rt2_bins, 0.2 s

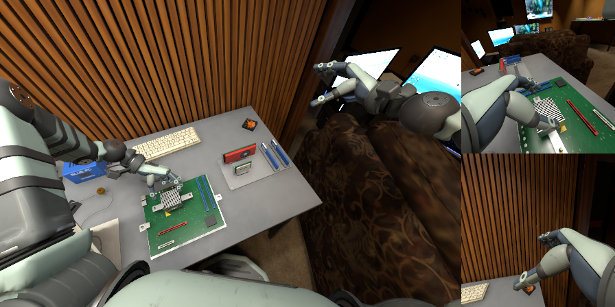R 529 -149 397, 26 82 -50, 94 -8 34, 81, tips 13 -10 103, 18 89 104, 3 90 105, -11 90 102. L 333 241 105, -58 -33 -74, -50 87 0, 66, tips 13 0 105, 20 -79 105, 5 -79 105, -9 -34 56. Base. Head 7 54. Camera 126 9 651, 58 7 -81, 12 -99 0

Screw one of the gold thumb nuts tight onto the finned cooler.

0 128 128 128 128 128 128 0 128 128 128 128 128 128 128 128 128 128 128 128 131 137 131 134 124 137 80 128 126 128 128 131 128 128 132 128 128 128 128 128 128 128 128 128
